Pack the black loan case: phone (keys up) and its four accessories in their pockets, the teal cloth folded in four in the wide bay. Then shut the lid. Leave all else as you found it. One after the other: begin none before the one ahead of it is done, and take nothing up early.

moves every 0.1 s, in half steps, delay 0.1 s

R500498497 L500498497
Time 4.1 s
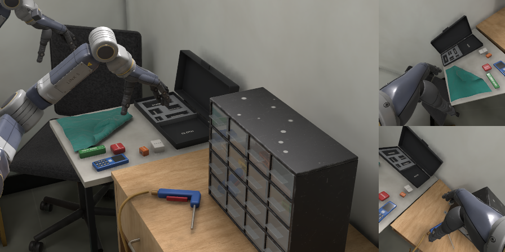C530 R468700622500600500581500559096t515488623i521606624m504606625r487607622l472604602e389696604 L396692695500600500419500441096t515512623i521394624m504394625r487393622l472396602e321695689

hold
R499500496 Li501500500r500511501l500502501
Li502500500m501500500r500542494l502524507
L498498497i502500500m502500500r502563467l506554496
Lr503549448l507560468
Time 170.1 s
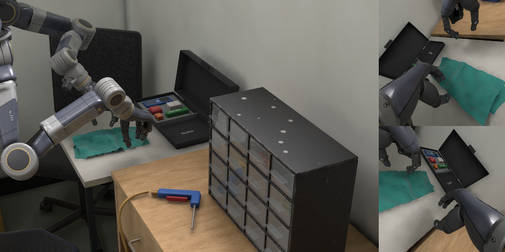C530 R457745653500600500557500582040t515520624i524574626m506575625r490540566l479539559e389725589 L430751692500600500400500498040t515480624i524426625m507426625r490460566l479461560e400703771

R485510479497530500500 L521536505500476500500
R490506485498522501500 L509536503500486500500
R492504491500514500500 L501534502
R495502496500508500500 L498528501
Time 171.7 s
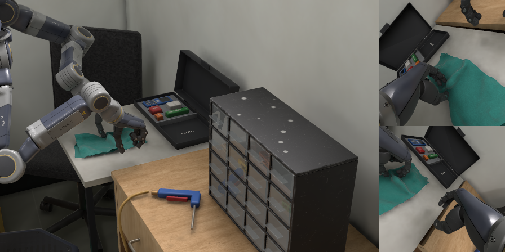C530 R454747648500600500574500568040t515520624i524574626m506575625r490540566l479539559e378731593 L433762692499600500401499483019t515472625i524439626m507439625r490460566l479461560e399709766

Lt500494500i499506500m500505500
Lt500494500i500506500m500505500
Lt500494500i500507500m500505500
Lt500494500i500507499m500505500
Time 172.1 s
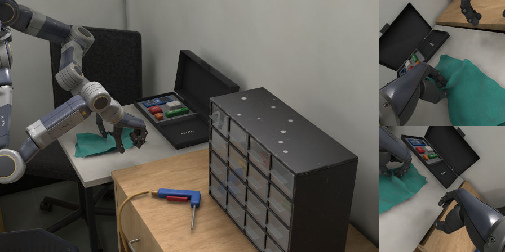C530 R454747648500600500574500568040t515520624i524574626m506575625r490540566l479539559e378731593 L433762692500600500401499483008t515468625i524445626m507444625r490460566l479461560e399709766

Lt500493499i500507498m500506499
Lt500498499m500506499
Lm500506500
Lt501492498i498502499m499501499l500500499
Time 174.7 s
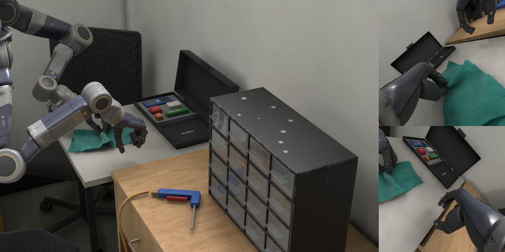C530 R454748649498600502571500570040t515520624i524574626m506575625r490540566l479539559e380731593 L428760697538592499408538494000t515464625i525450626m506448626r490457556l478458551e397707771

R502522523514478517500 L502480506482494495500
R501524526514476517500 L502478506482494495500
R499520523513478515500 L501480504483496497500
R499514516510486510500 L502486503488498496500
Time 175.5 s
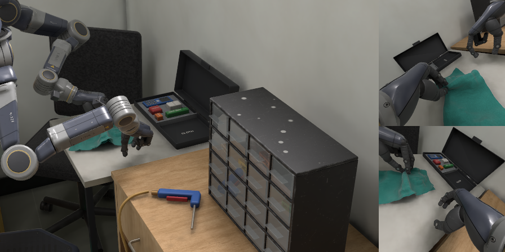C530 R454755656480597513553500585040t515520624i524574626m506575625r490540566l479539559e388728593 L430754697542589485410540483000t515464625i525450626m506448626r490457556l478458551e393706777

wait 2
L500490500496498498500
L500480500492498499500
L500476500490498500500
L502474499490496500500e499494506
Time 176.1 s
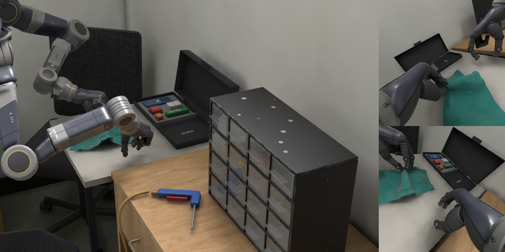C530 R454755656480597513553499585040t515520624i524574626m506575625r490540566l479539559e387728593 L430752697543589483410540481000t515464625i525450626m506448626r490457556l478458551e392706778

L502476499492496499500
L500480497492498499500
L499488498
hold
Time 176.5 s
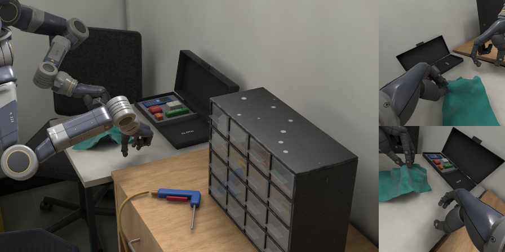C530 R454755657480597513553499585040t515520624i524574626m506575625r490540566l479539559e387728593 L431747697544587478411538476000t515464625i525450626m506448626r490457556l478458551e391705779

L498498501
hold
R497498500t500498500i500502500m500502500
R494492502500506500500
R488486504500512500500e489502498
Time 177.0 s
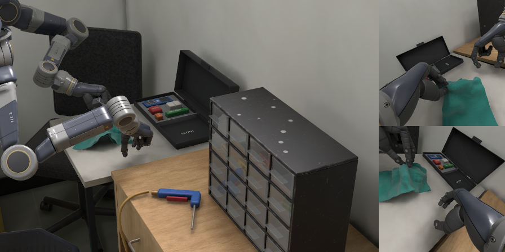C530 R454755656480597513554500584042t515519624i524575626m506576625r490540566l479539559e387728593 L431746697544587478411538476000t515464625i525450626m506448626r490457556l478458551e391705779

R479478508500520500500
R470470509498530501500
R465462512500536500500
R463460514500536500500
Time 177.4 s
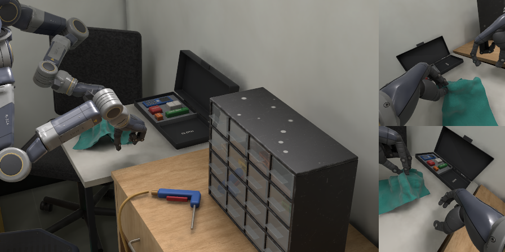C530 R450749658482597516568500573044t515518624i524576626m506577625r490540566l479539559e382730594 L431746697544587478411538476000t515464625i525450626m506448626r490457556l478458551e391705779

R463462514498536501500
R465466517498538501500
R466476528495538503500
R467488540489536505500
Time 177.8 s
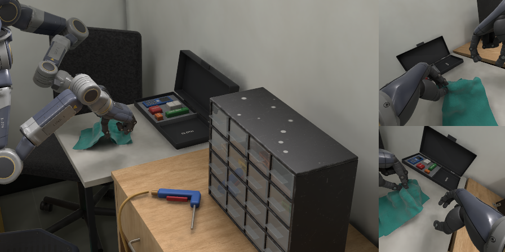C530 R442742662488597520586501550044t515518624i524576626m506577625r490540566l479539559e374735600 L431746697544587478411538476000t515464625i525450626m506448626r490457556l478458551e391705779

R468496552487534506500
R472500554487534506500e554498521
R474502547487530506500e561494521
R479504539490526507500e555494523
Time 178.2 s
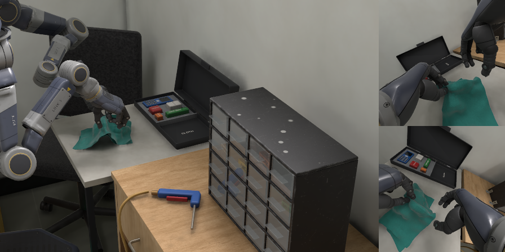C530 R436741673487598514596509527044t515518624i524576626m506577625r490540566l479539559e381736606 L431746697544587478411538476000t515464625i525450626m506448626r490457556l478458551e391705779

R483512529495518503500
R487522516497508502500
R491528508498502501500
R493530505
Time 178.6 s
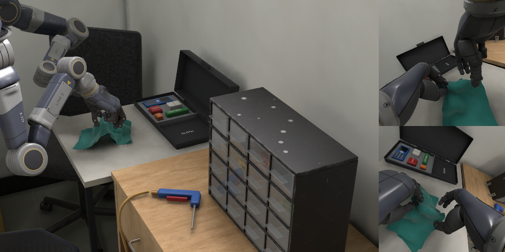C530 R433745678486598512598512515044t515518624i524576626m506577625r490540566l479539559e387736610 L431746697544587478411538476000t515464625i525450626m506448626r490457556l478458551e391705779

R494530502
R494524502
R497514502
hold
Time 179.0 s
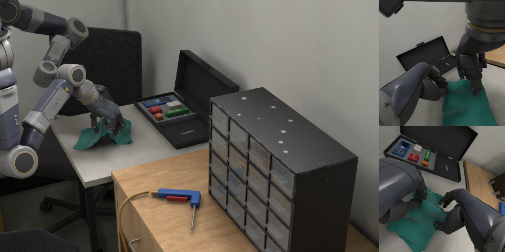C530 R432750679486598512598512515044t515518624i524576626m506577625r490540566l479539559e379738611 L431746697544587478411538476000t515464625i525450626m506448626r490457556l478458551e391705779

hold
R497498500t500504500i500495500m500496500
Rt500505500m500495500
Rt500505500i500494500m500495500
Rt500504500i500494500m500495500
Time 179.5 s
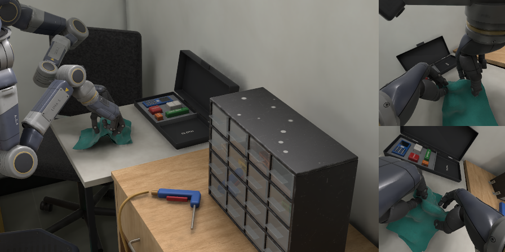C530 R432751679486598512598512515037t515521624i524572626m506573625r490540566l479539559e379738611 L431746697544587478411538476000t515464625i525450626m506448626r490457556l478458551e391705779

Rt500504500i500494500m500495500
Ri500494500m500495500
Rt500504500i500494500m500495500
Rt500504500i500494500m500495500
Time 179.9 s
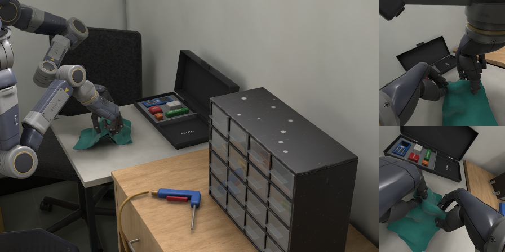C530 R432751679486598512598512515026t515526624i524565626m506567625r490540566l479539559e379738611 L431746697544587478411538476000t515464625i525450626m506448626r490457556l478458551e391705779

Rt500504500i500494500m500495500
Rt500504500i500494500m500495500
Rt500504500i500494500m500495500
Rt500504500i499493500m500495500
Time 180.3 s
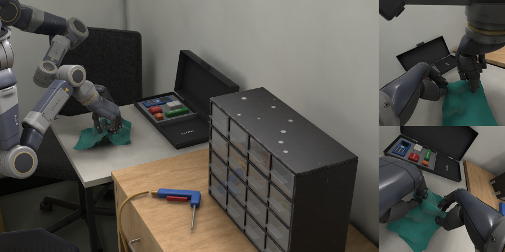C530 R432751679486598512598512515013t515531624i524557626m506560625r490540566l479539559e379738611 L431746697544587478411538476000t515464625i525450626m506448626r490457556l478458551e391705779

Rt500505500i499493499m500495500
Rt500505500i500493498m500495500
Rt500505500m500495500
Rt500505500i500497499m500495500
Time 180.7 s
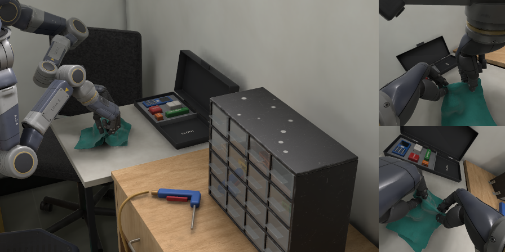C530 R432751679486598512598512515002t515535625i524549625m506554626r490540566l479539559e379738611 L431746697544587478411538476000t515464625i525450626m506448626r490457556l478458551e391705779

Rt500507499m500494499
Rt500508499m500494499
Rt500507498i498497499m500497498r500500499
Rt501512496i497494498m500495497r500500497l500501498
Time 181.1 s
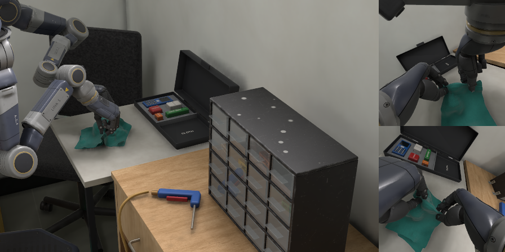C530 R432751679486598512598512515000t515536626i525550626m506551627r490540566l479539559e379738611 L431746697544587478411538476000t515464625i525450626m506448626r490457556l478458551e391705779

Rt501514496m499494497l501500497
Rm499493497r500500497l501500497
Rr500500497l501500498
Rr500500497l500500498
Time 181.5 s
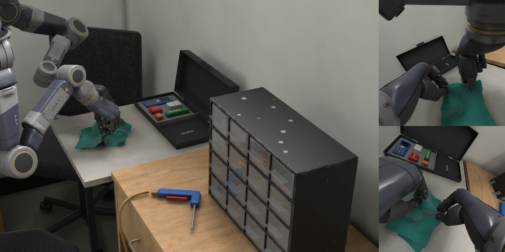C530 R432751679486598512598512515000t515537626i524550626m506551627r491540562l479539556e379738611 L431746697544587478411538476000t515464625i525450626m506448626r490457556l478458551e391705779

Rr500500497l500500498
Rr500500497l500500498
Rl500501498
R497498500r499501498l500501498
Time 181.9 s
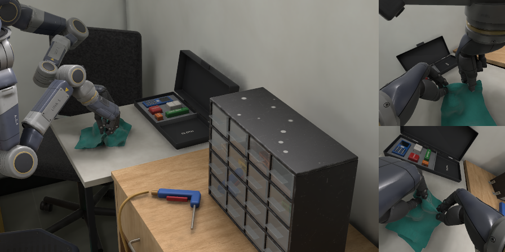C530 R432751679486598512598512515000t515537626i524550626m506551627r491540559l479540553e379738611 L431746697544587478411538476000t515464625i525450626m506448626r490457556l478458551e391705779

R499490498 L499490498
R499478498500498497500r500501498l500501499 L499482498502502499500
R499466498r500501499l500501499 L499472498504506499500
R500456497500496497500 L499462498507506500500
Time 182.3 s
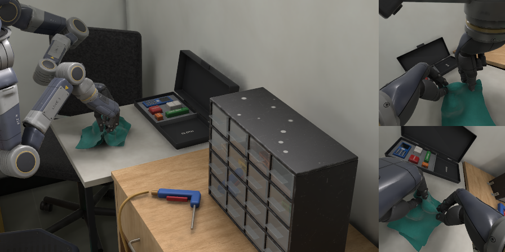C530 R432746678487598512598511516000t515537626i524550626m506551627r490541557l479541551e382738611 L431743697543587478411539478000t515464625i525450626m506448626r490457556l478458551e392704779

R502452496500494497500r500502499l500501499 L500456497508504501500e520478498
R505450497502492496500 L504456495508504501500
R512448496502486496500 L510452493507502500500
R522444497501480494500e565466484 L514450492507498500500
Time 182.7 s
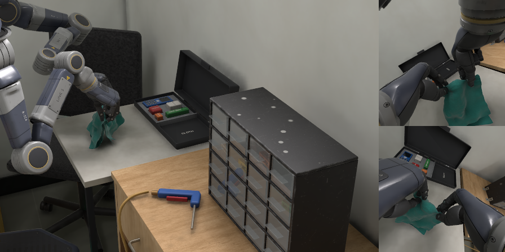C530 R434735678489599512597508523000t515537626i524550626m506551627r490543556l478542551e393734610 L432733696542589482410540483000t515464625i525450626m506448626r490457556l478458551e396700778

R535448495501478494500 L523454491507494500500
R544454494502476496500 L531458488506490501500
R552466491502476496500 L541466486504488502500e531490464
R558478489502478496500 L547474484504488502500e531486464
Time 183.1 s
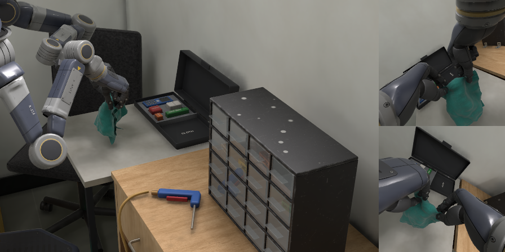C530 R444726677490599511591505540000t515537626i524550626m506551627r490543556l478542551e405726606 L439724694542590489410539479000t515464625i525450626m506448626r490457556l478458551e402699771

R562484488502480496500 L550480485503488500500e528488466
R564488490502482496500 L549486486503488500500
R558490492504482495500 L545490488503490500500
R550490492502484496500 L539492490503492500500
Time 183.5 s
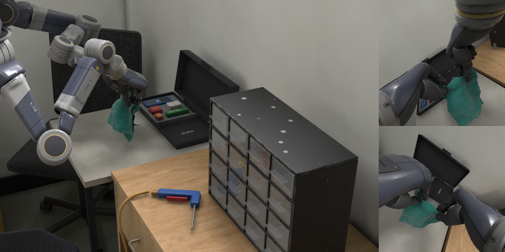C530 R458723674491599511585502553000t515537626i524550626m506551627r490543556l478542551e409722603 L450721691541591495412538472000t515464625i525450626m506448626r490457556l478458551e408696763

R537492494500490497500 L529492492502494499500
R522496497500494497500 L518494495500496500500
R509498499502496499500 L508496497
hold
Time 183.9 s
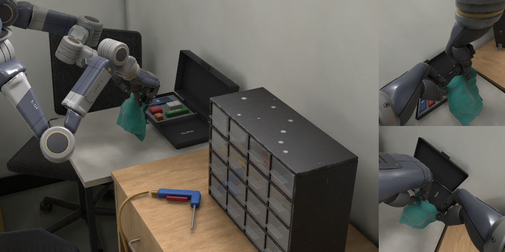C530 R464722673492599511581500558000t515537626i524550626m506551627r490543556l478542551e411720602 L455720689541591497413538469000t515464625i525450626m506448626r490457556l478458551e409696760

R498498501
hold
hold
hold
hold
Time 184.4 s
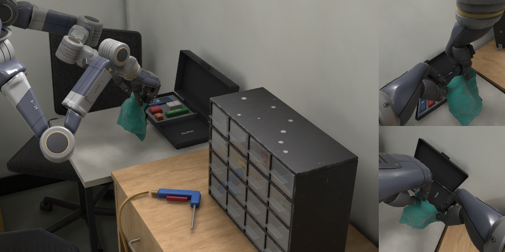C530 R464722673492599511581500558000t515537626i524550626m506551627r490543556l478542551e411720602 L455720689541591497413538470000t515464625i525450626m506448626r490457556l478458551e409696760

hold
R497500502
hold
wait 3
R501508502500500497500 L501508504
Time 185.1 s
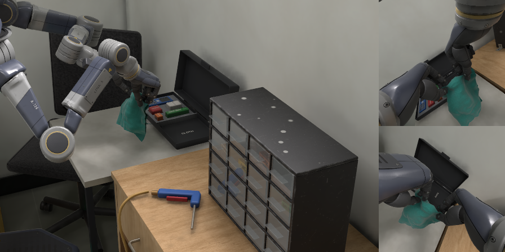C530 R464722673492599511581500558000t515537626i524550626m506551627r490543556l478542551e411720602 L455720689541591497413538470000t515464625i525450626m506448626r490457556l478458551e409696760

R505520504 L505520507500498497500e496502508
R510530508500500497500 L511532509
R516538513502500496500 L515538511502500496500
R523536516504500495500e491510504 L520536515502500496500
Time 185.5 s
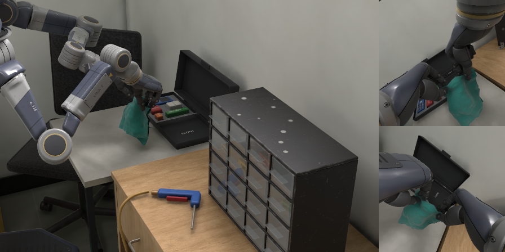C530 R467729675494599512581498559000t515537626i524550626m506551627r490543556l478542551e408723604 L458727691543590498414540469000t515464625i525450626m506448626r490457556l478458551e408697762

R526530516503500493500 L524530517501500494500
R529522517501500494500 L530524518
R531518520502500496500 L530520518502500496500
R534516518503502493500 L531518520502500496500e496494512
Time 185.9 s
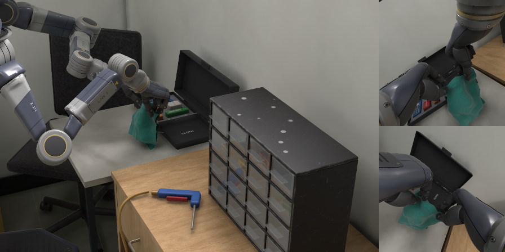C530 R474734679497599514581494559000t515537626i524550626m506551627r490543556l478542551e409723605 L465733695546589499415543470000t515464625i525450626m506448626r490457556l478458551e406699765

R533516519503500493500 L533516519502500496500
R530514518504500495500 L531512517501500494500
R529508517504500495500 L529510517501500494500
R529506517501500494500 L526508516
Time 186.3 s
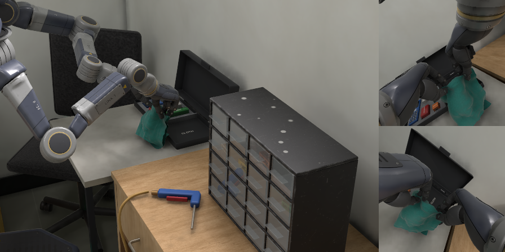C530 R480738682500599516581490558000t515537626i524550626m506551627r490543556l478542551e410723607 L471736698548588500416546470000t515464625i525450626m506448626r490457556l478458551e405698766

R529504517501500494500 L526506516502500496500
R527504515504500495500 L527506518e501494504
R527504515504500495500 L526506516502500496500e502492503
R527506515503502493500 L527506515501500494500e500498503
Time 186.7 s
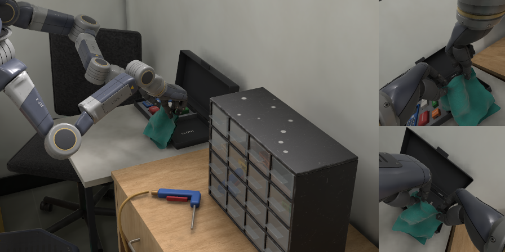C530 R487739686504598517580487558000t515537626i524550626m506551627r490543556l478542551e413721610 L478737702550586501417548471000t515464625i525450626m506448626r490457556l478458551e405698767

R526510516 L527508515501500494500e500500503
R526512516502500496500 L526512516502500496500e500500500
R526512516504500495500 L526512516502500496500e498502501
R525512514503500493500 L523514516501500494500e499504498
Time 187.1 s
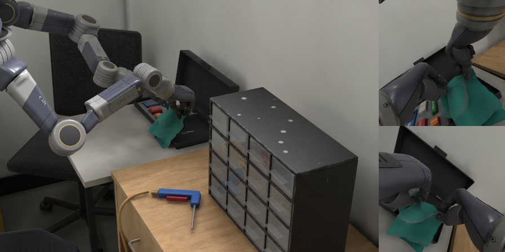C530 R494741689507598519580483558000t515537626i524550626m506551627r490543556l478542551e416720612 L484740705553585502419551471000t515464625i525450626m506448626r490457556l478458551e405698768

R524514513503500493500 L522516514501500494500
R521512512 L518514512
R517510510502500496500 L514510510500500497500
L509504506
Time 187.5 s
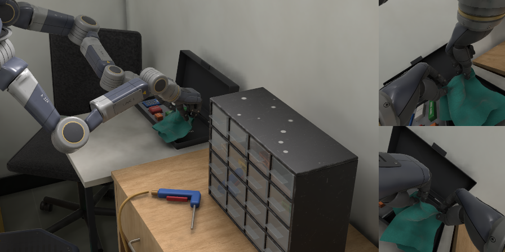C530 R499744692511597520579479557000t515537626i524550626m506551627r490543556l478542551e417719615 L489743708555583503421554472000t515464625i525450626m506448626r490457556l478458551e404699768

hold
R497498500
hold
hold
Ri498493498
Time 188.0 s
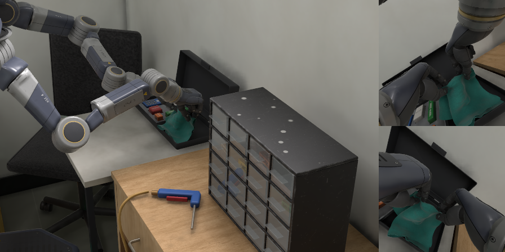C530 R500745693512597521579478557000t515537626i524550626m506551627r490543556l478542551e418719615 L490743708556583503421555472000t515464625i525450626m506448626r490457556l478458551e404699767

R503500500 L501500502502500499500
R510504500500500497500 L508504501
R517508500502500496500 L517510500500500497500
R523512501502500496500 L523514501502500496500
R524514503502500496500 L524516503502500496500
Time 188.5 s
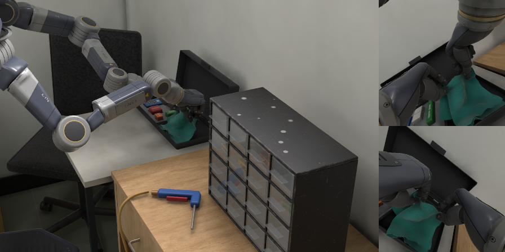C530 R503746693513597522579477557000t515537626i525550626m506551627r490543556l478542551e419719617 L493745708557582504422556472000t515464625i525450626m506448626r490457556l478458551e405700765

R523516506504500495500 L523518506502500496500e507500485
R523518506 L521518505
R519518506502500496500 L519518506499500496500
R516518506502500496500 L516520506499500496500
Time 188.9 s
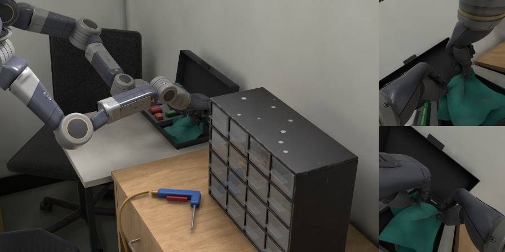C530 R508750694515596523578474557000t515537626i525550626m506551627r490543556l478542551e420718618 L498749709559581505423558473000t515464625i525450626m506448626r490457556l478458551e406700763

R513520508502500496500 L514520510
R514520510 L514520510500500497500
R516520509502500496500 L513520508
R513518508 L513520508500500497500
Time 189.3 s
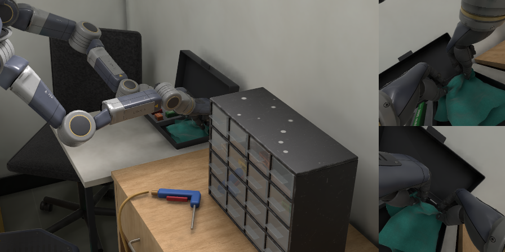C530 R512755695517595525577471556000t515537626i525550626m506551627r490543556l478542551e421717621 L502754711561579505424560473000t515464625i525450626m506448626r490457556l478458551e406702760

R512514506500500497500 L511516509
R506508505500500497500 L506510505502500499500
R501504502
hold
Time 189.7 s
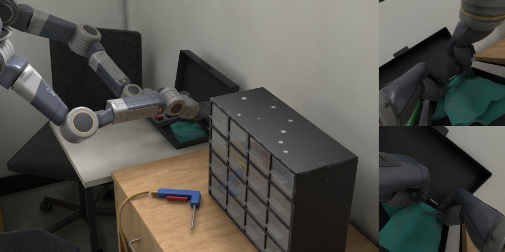C530 R515758697519595525577469556000t515537626i525550626m506551627r490543556l478542551e422717624 L505758712562579505425561474000t515462625i525450625m506450625r490457556l478458551e406704758

L498498501
hold
R497498500 L498498501499502498500
R497496500501498502500 L496494501494504499500
R494494499502494503500 L494490502491508501500e496490522
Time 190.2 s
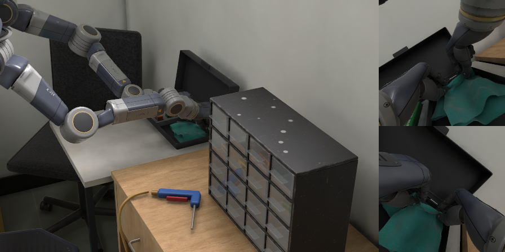C530 R516758697519595526577469556000t515537626i525550626m506551627r490543556l478542551e422717624 L505757712562578505425561474000t515462625i525450625m506450625r490457556l478458551e406704758

R494492499502492503500 L491486501486512500500e493488532
R496492498502490503500e510486498 L491484504483516504500
R493492497503488505500 L491484504482516513500
R494490495505488507500 L491484504483514521500
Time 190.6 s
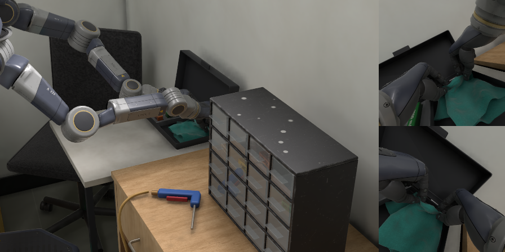C530 R515757697515595529574470561000t515537626i525550626m506551627r490543556l478542551e424715623 L504755712559580490421556475000t515461624i525450625m506450625r490457556l478458551e403700767

R494490495505488507500 L492488503486512529500i498505498
R493490497505490504500 L495490503488510532500e519438516
R489490498504494502500 L495490503490510534500e526426506
R486492498501498502500 L495492503491508536500e530422494
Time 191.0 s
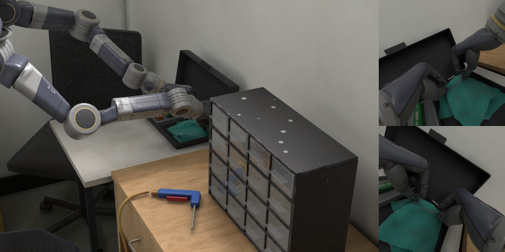C530 R513756697509594533570471565000t515537626i525551626m506551627r490543556l478542551e424714624 L502753712543588478410538477000t515461624i524450625m506450625r490457556l478458551e405693771

R484492499498502501500 L497494502495504535500e531422481
R486496500496506501500 L497498500501498536500
R490500500494508499500 L499500498505496535500
R493502500493510497500 L498502497508494536500
